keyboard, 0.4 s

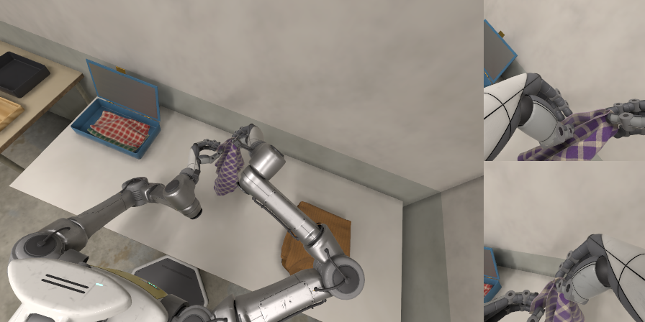R 70 685 451, -51 82 27, 40 -5 92, 0, tips 18 47 132, 25 62 135, 7 61 135, -11 57 131. L 13 743 445, 82 28 50, 52 0 -86, 12, tips 17 -38 133, 24 -66 135, 7 -67 135, -11 -68 131. Base. Camera 1982, 12 87 47, 99 -14 0

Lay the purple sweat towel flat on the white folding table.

L> x4 thumb 0 -4 0 index 0 4 -1 middle 0 3 0 ring 0 6 0
